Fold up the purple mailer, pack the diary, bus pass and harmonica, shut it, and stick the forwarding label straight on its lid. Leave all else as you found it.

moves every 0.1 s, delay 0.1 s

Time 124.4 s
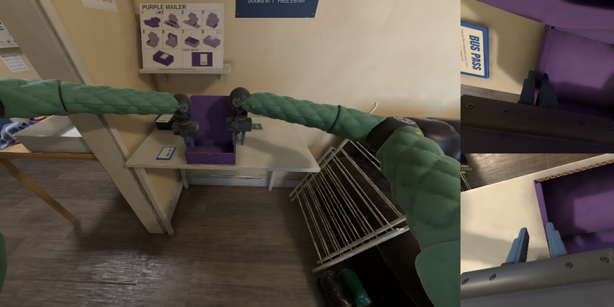C538 R509608405499600501400499503030e623562349 L449615407501600501600499497009e351528332

R502515499
R502515499
hold
R502514499
R502507499
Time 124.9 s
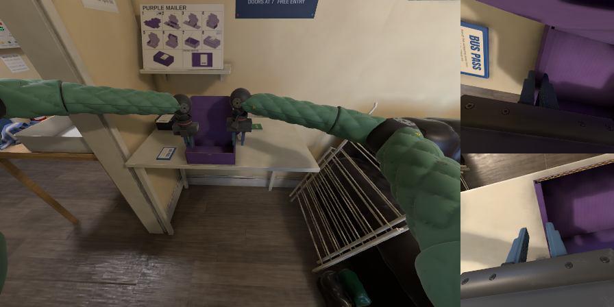C538 R509608405498600501400498503030e623563350 L449615408501600501600499497009e351529333

R502499499
R501491499
R501484499
R501486499
hold
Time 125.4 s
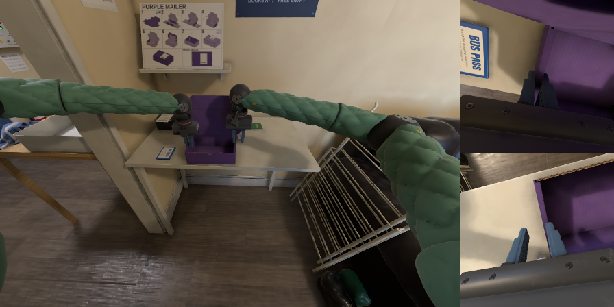C538 R509604405500600500400500503030e622560349 L449614407501600501600499497009e351528332

R501498499
hold
R504497498500501500540 L500505498500501501540
R521489495500506499540 L500502498500501501540
R539480493501511499540 L500500499500500500540
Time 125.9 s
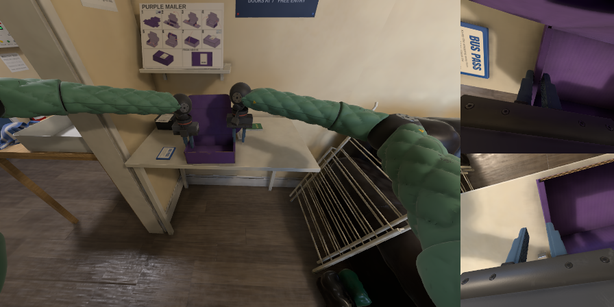C538 R511603404500600500400500504031e623559349 L449614407500600501600500496026e351528332

R548475491502516499540 L501499499500500500540
R548475490502518498540 L502493498500500500540
R547474491502519498529 L501476498500500500522
R547476493502520498500e527489480 L496461499
R545480500502520498500e523490482 L478469500504500500500
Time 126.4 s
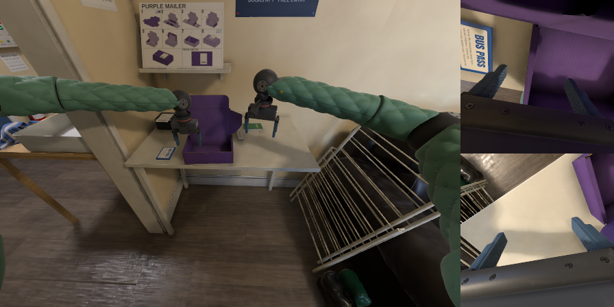C539 R536590400504600503407502535110e641553337 L449609406500600500600500496098e351527331

R540484511502520497500e513492489 L457487502508500500500
R521498528502519497500e494499504 L445500503509500500500e468511469
R502509543502520497500 L445506504509500499500e470512469
R492516549502520498500 L451517504509500499500
R491518549503519498500 L459527502508500500500
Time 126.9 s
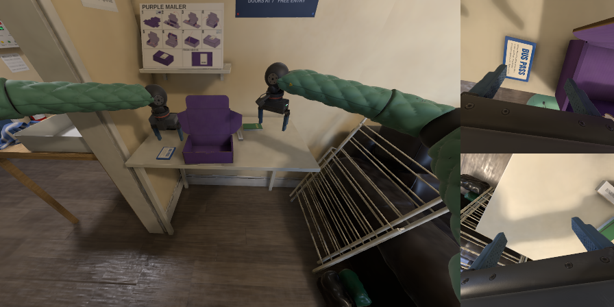C538 R548588414510599504427504568110e644549335 L425605409501599515600499496098e336527315

R491518549503519497500 L477518500505500501500
R491517548503519498500 L494504498
R491518549503520498500 L501498498501500500500
R491518549503520498500
R490516548504519497500
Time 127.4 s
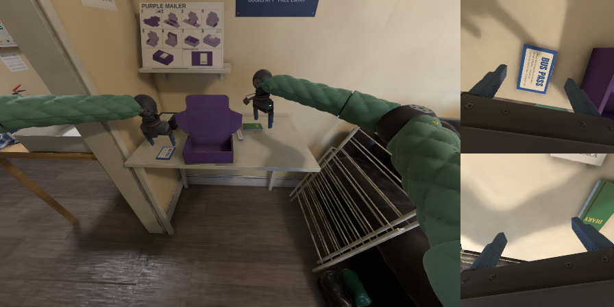C538 R544597438515599503453504588110e626552347 L416611409501598521600500496098e329533307

R489517549504519497500
R490517548504519498500
R490517548503519498500
R491516547502512498500
R490515544502505499500
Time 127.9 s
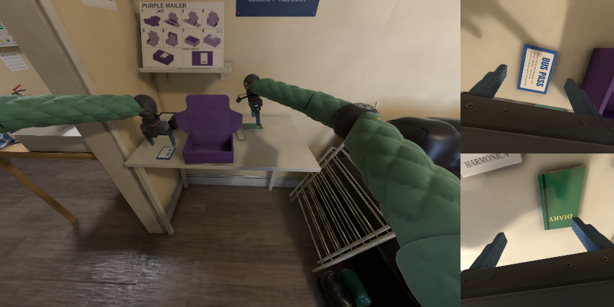C539 R538608468520598500491502600110e598555358 L416611408501598521600500496098e329533307

R494510527
R498503508 L501498499
hold
hold
hold
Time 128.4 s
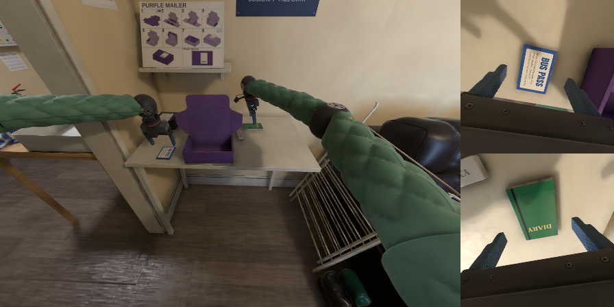C539 R536611478521598501493500600110e581556362 L417611408501598521600500496098e330533307

hold
R501516499500502500500 L500516498
R502530499500503500500 L500530496e505510510
R502531499 L501531497
R501520499 L501520499
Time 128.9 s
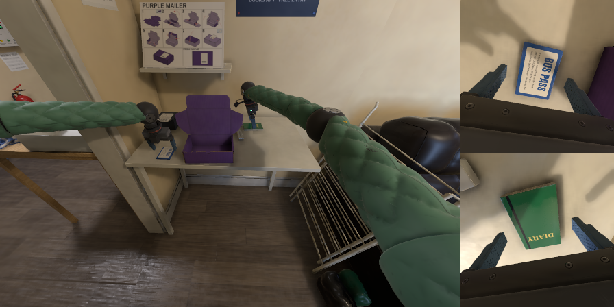C539 R536620478521598501496500600110e579560362 L416620408501598521600500496098e330535308

R502510498 L501509498
R501501497 L500501498
hold
hold
hold
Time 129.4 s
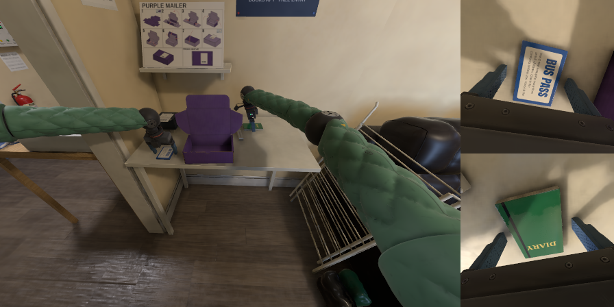C539 R537624478521598501496500600110e579563362 L416624408501598521600500496098e330537308

hold
L502498499
hold
L502498499
hold
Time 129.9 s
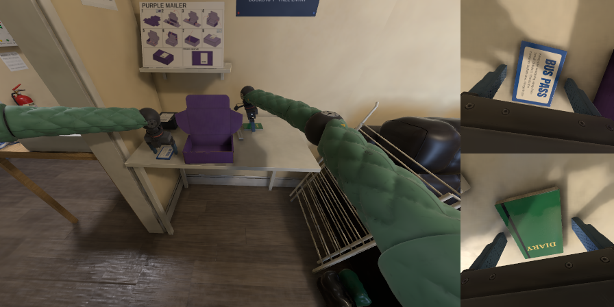C539 R537625478521598501496500600110e579563362 L417625408501598521600500496098e330537309

hold
hold
R501499498500500500460 L500498499500500500460
R501499498500500500460 L501498499500500500460
R501498498500500500460 L501498499500500500460
R501498498501500500460 L501498499500500501460
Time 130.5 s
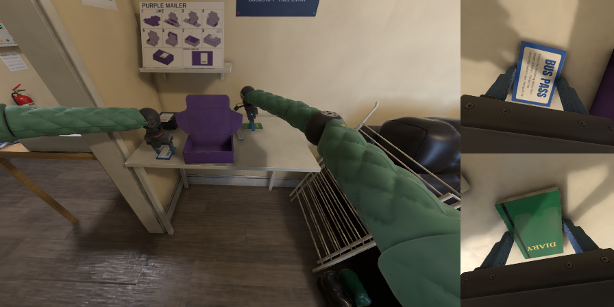C539 R537625478521598501496500600080e579563362 L417625408501598521600500496070e330537309

R501498498501500500490 L500498499500500501490
R501498498500500501490 L501498498500500500490
R500495498500500500490 L501495498500500500490
R500490498500500500500 L501490499
R500481498 L501481499
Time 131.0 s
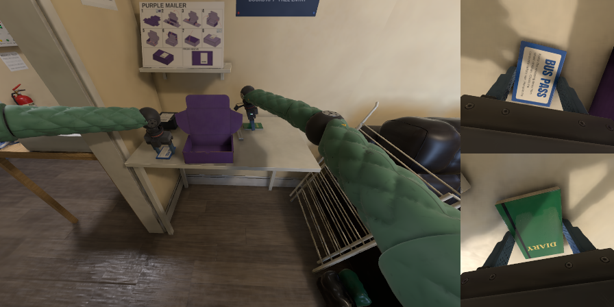C539 R537624478521598501496500600079e580562362 L417624407501598521600500496069e330537309

R501472498 L501472499e503491502
R501474498 L501474499
R501486498 L501485499
hold
hold
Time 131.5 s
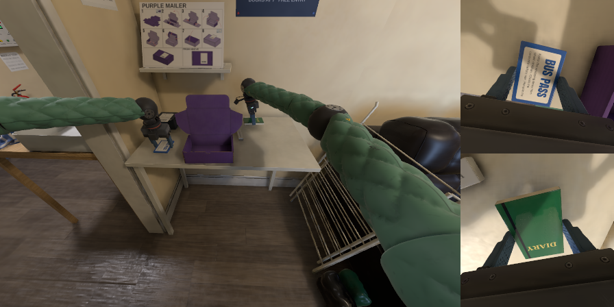C538 R536614478521598501496500600079e580558362 L417614408501598521600500496069e330533307

hold
R509494484500489500500
R517490470500479500500
R523488463500474501500
R521488458499470501500
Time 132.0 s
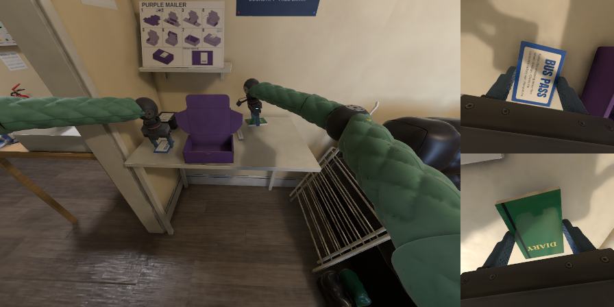C539 R541612470521598506475500597079e594557359 L417614407501598521600500496069e330533307

R521488453499467500500
R518488450499465500500
R513488448499465501500 L500499499
R508488447499465501500
R504488447499466500500
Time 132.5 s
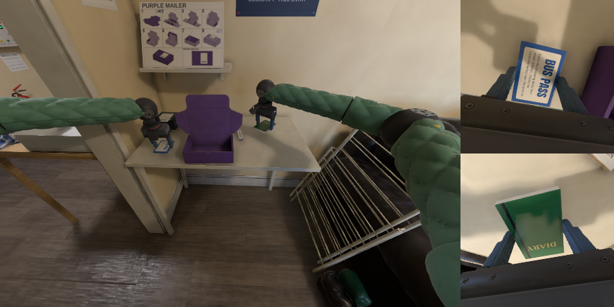C538 R549607444513598517422500563079e628554346 L416614408501598521600500496069e329534307

R500489447499466500500
R495489447499466500500
R489489450499468500500
R479490453499473500500
R468491461499485500500
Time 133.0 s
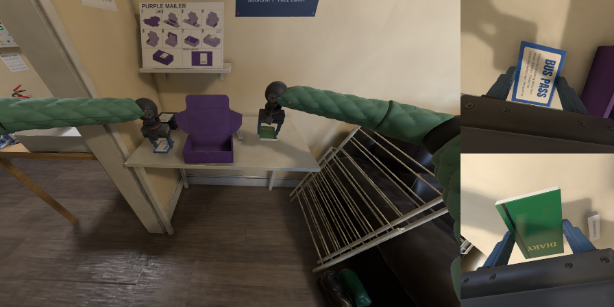C538 R546601417502598521400500506079e647553333 L416614408501598521600500496069e329534308

R458493469
R452495477e472498522
R450496482e467496524
R449496484
R449497486
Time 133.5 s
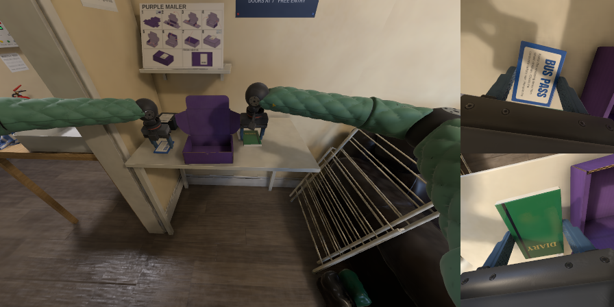C538 R522599403500598521400501498079e639550339 L416614408501598520600500496069e329533308

R449494492501500501500
R449499497
R449501502
R449501506
R448502509
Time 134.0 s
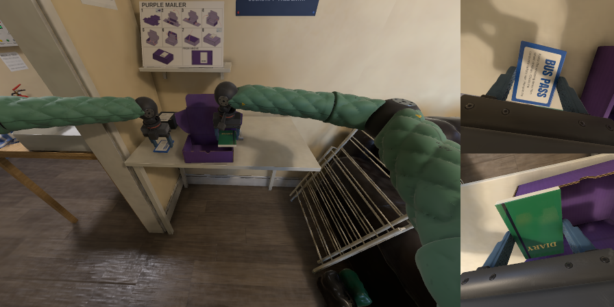C538 R493598402500598521400500498079e617549352 L417614408501598521600500496069e330533308

R450503511
R450505511
R456511509
R467524507
R481536504
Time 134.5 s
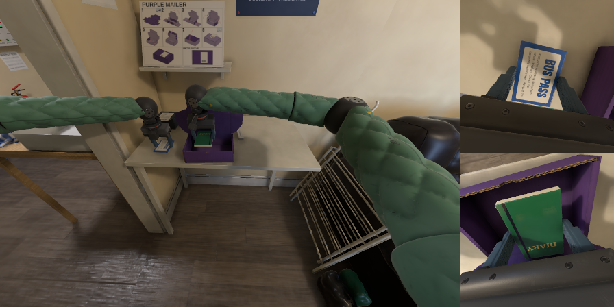C538 R467603407500598521400500498079e591551360 L417614408501598521600500496069e330533308

R492542501
R500536500
R501526499
R501514499
hold
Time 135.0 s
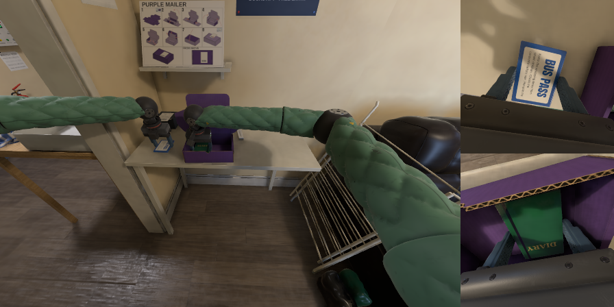C539 R463622408500598521400500498079e585561361 L417613408501598521600500496069e330533308

R501500499
hold
hold
R501498499500500500510
R501498499500500500508
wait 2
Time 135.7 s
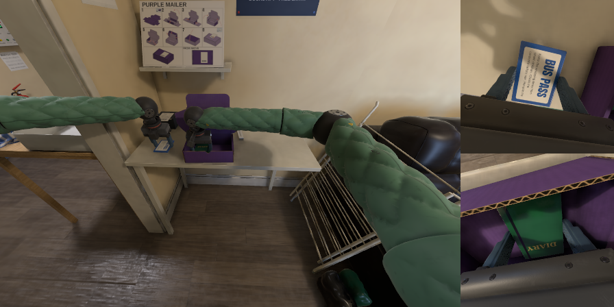C538 R464623408500598521400500498088e585561361 L417614408501598521600500496069e330533308

R501496499
R501491499
R502480498
R502463497
R505451496
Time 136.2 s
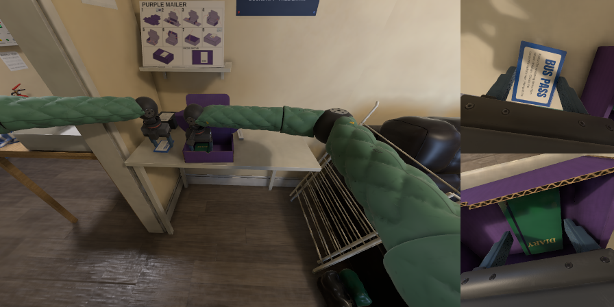C538 R464619408500598521400500498087e586559361 L417614408501598521600500496069e330533308

R514449494
R526458492 L502491497
R540474490 L503475493500499500500
R549489488 L507463490
R553495487 L516462490500499500500e506486504
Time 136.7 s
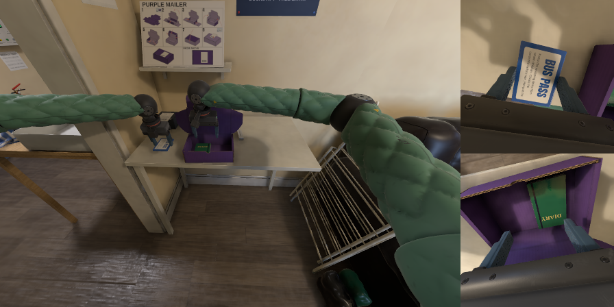C538 R475598405500598521400500498087e597548359 L418609407501598521600500497069e330532306

R554499488 L526468493
R554501490 L536482497500499500500
R552501493 L541494501500499500500
R552502498 L543498502500499500500e528492533
R554503503 L545498502500499500500e532488534
